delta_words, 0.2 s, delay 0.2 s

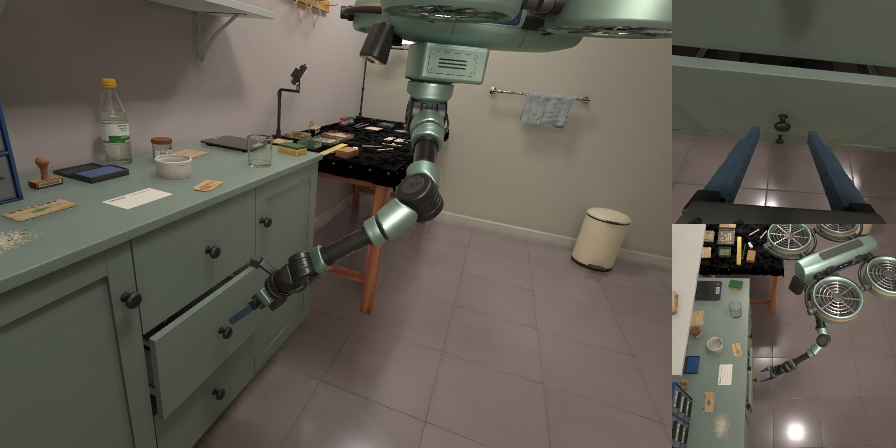R -191 607 834, -63 73 27, 39 0 92, 62. Camera 776, 3 38 92, 100 -8 0

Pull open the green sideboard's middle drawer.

R down 34
